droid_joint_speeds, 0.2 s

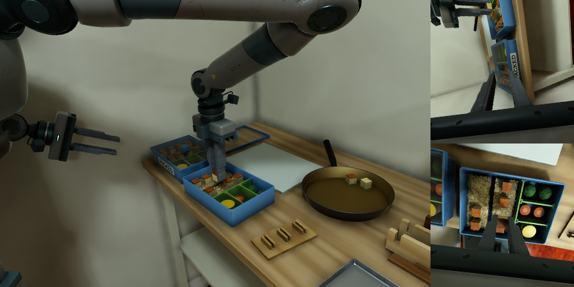R joints 34 86 -77 131 -123 62 102, 307 -450 83, 0 0 -100, -75 -66 0, 21. L joints -7 8 -42 131 21 -59 74, 375 -139 158, 42 -79 -44, -25 37 -89, 30. Torso joints 866. Base. Camera -441 -532 512, 91 10 -41, 7 -99 -9

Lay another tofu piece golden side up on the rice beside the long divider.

[-0.05, -0.04, -0.03, -0.06, -0.07, -0.05, 0.01, 0.84, 0.00, 0.00, 0.00, 0.00, 0.00, 0.00, 0.00, 0.77, 0.000, 0.000, 0.000, 0.00]
